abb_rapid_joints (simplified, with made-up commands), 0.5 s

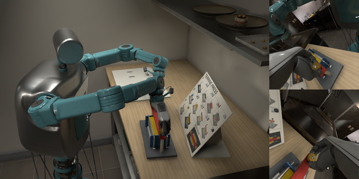R joints 118 6 -112 74 87 -103 132, 565 -110 157, 0 0 -100, 34 -94 0, 22, tips 9 27 124, 25 63 126, 7 65 125. L joints 102 41 -88 86 122 -71 -53, 508 135 154, 0 0 -100, 8 100 0, 23, tips 21 -29 124, 23 -68 125, 5 -66 125. Torso joints 288. Base. Camera 545 -1025 893, -11 86 -50, 99 12 0
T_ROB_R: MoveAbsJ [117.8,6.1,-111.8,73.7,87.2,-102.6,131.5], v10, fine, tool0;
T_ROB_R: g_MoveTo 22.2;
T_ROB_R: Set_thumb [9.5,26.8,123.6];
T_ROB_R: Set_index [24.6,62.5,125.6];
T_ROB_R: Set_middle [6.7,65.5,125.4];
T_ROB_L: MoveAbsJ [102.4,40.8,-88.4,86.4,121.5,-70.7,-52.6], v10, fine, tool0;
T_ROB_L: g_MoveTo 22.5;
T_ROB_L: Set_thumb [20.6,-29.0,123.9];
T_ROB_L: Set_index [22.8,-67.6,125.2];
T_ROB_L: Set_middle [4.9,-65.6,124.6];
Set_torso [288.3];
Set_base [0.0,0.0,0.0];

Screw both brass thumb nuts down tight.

T_ROB_R: MoveAbsJ [115.3,1.6,-111.2,63.0,91.4,-109.3,139.4], v100, fine, tool0;
T_ROB_R: g_MoveTo 6.8;
T_ROB_R: Set_thumb [21.7,59.9,110.5];
T_ROB_R: Set_index [20.9,45.7,119.2];
T_ROB_R: Set_middle [5.7,48.2,117.3];
T_ROB_L: MoveAbsJ [100.8,35.5,-85.8,77.8,124.9,-81.7,-67.7], v80, fine, tool0;
T_ROB_L: g_MoveTo 7.1;
T_ROB_L: Set_thumb [15.2,-60.7,110.9];
T_ROB_L: Set_index [21.2,-49.7,119.3];
T_ROB_L: Set_middle [5.8,-52.3,119.5];
Set_base [-0.1,-0.1,0.0];
